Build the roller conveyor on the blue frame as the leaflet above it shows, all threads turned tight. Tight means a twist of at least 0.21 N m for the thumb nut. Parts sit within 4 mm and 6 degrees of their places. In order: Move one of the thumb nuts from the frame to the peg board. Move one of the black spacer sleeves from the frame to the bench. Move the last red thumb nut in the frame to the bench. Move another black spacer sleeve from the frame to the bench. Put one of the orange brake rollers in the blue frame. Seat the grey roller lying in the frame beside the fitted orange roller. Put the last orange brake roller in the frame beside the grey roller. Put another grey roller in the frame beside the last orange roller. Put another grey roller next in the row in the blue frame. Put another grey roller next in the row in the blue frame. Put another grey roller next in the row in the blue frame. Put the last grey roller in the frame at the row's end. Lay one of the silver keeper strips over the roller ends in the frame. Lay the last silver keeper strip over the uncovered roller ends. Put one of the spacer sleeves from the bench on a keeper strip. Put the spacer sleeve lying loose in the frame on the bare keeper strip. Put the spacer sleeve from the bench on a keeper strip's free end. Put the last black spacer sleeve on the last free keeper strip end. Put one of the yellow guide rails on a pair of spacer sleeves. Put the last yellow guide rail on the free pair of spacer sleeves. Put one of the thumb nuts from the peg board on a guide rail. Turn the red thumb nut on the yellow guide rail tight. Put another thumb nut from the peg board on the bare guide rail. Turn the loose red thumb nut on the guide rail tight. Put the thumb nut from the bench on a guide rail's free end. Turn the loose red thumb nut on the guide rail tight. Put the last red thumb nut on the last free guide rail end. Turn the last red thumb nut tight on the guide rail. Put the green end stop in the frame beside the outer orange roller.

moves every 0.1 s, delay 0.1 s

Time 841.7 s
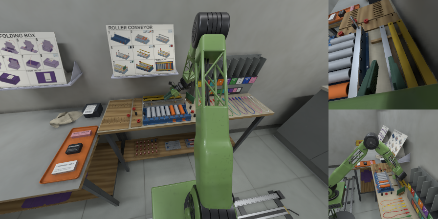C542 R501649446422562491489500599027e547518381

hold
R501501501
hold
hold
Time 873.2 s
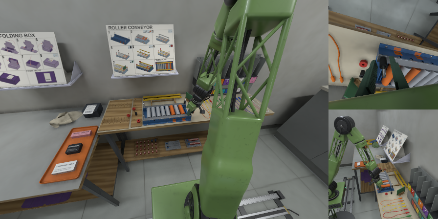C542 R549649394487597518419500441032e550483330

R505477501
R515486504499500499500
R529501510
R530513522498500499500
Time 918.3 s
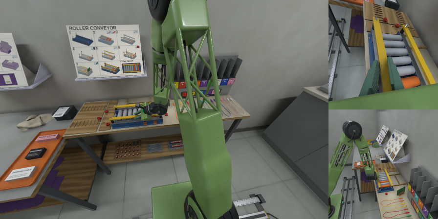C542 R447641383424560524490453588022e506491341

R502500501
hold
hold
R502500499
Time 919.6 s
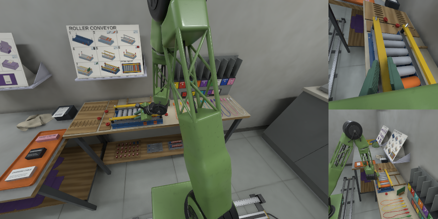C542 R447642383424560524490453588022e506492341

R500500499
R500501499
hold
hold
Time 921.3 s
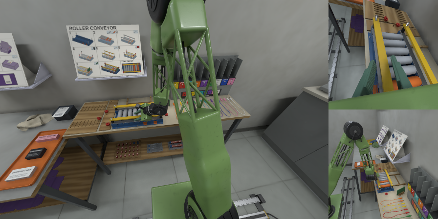C542 R447641383424560524489453587038e507491340

R503480502504493495500
R504486506505489492500
R507492509507487491500
R508497512508487491500
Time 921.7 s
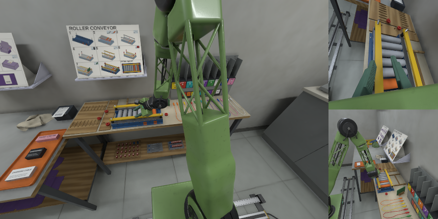C542 R449635385427566517472448581038e511486333

R509500514507487490500
R510501514507486490500
R510502515507486490500
R510503516507487490500
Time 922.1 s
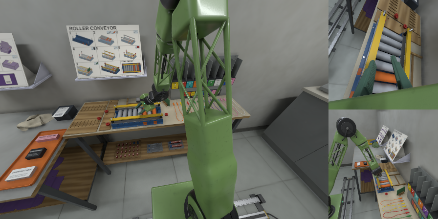C542 R453635391435575510449447567038e513486333

R510503515508487491500
R511503515508487491500
R510504515507488491500
R509503514506489492500
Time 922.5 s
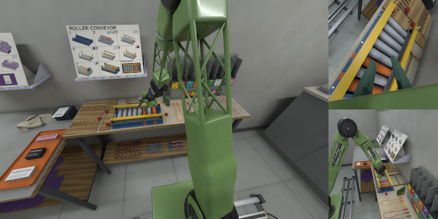C542 R458636397444583507430449549038e514486334

R508503512505491493500
R506502509504493494500
R504501506503495496500
R502501504502497498500
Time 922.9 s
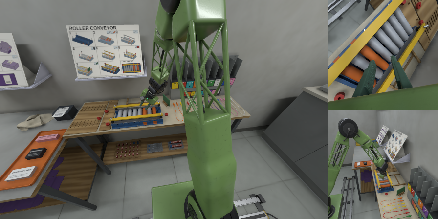C542 R461638401451587506421453538038e513487335

hold
R500500500500499499500
hold
hold
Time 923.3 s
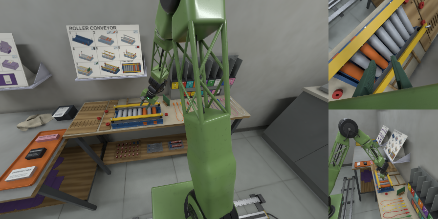C542 R461637402452588506419453536038e513487336

B500501500
B500505500
B500513500
B500523500
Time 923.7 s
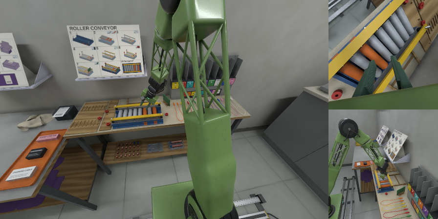C542 R461637402452588506419453536038e513487336

B500533500
B500541500
B500548500
B500554500
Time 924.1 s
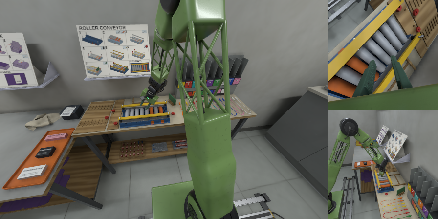C542 R461638402452588506419453536038e513487336

B500559500
B501562501
B501564501
B500565500
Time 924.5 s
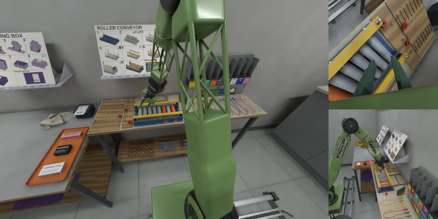C542 R461638402452588506419454536038e513487335

B500564500
B500562500
B500558500
B501553500
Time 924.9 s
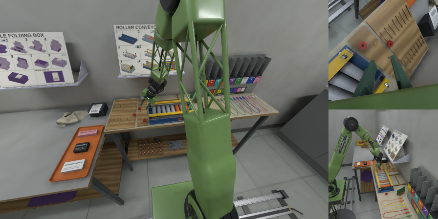C542 R461637402452588506419454536038e513487336

B501546500
B500539500
B500531500
B500522500
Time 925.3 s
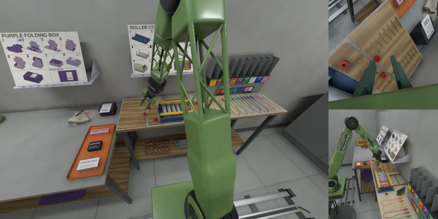C542 R461638402452588506419454536038e515487336

B500513500
hold
hold
hold
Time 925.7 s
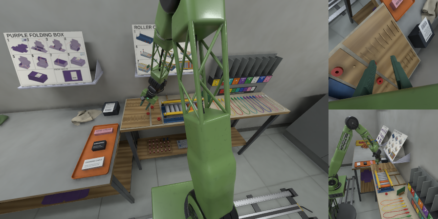C542 R461637402452588506419453536038e513487336

hold
hold
R503502504502496497500
R506504509504492494500
R508507513506489492500
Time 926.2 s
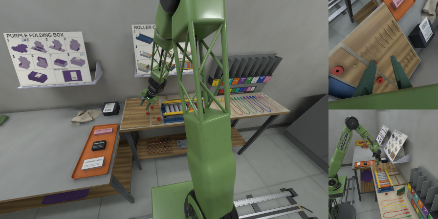C542 R462638403455589506417455532038e513488336

R509508515507487491500
R510508516508486490500
R510508516508486490500
R510507516508486490500
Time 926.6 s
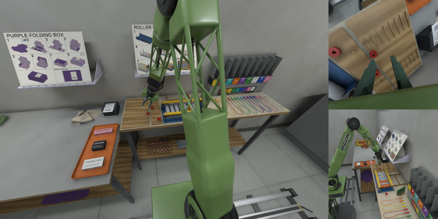C542 R466641409466594507407465511038e511490340

R511508517508485489500
R511507517508485489500
R510507518508486490500
R509507516508487490500
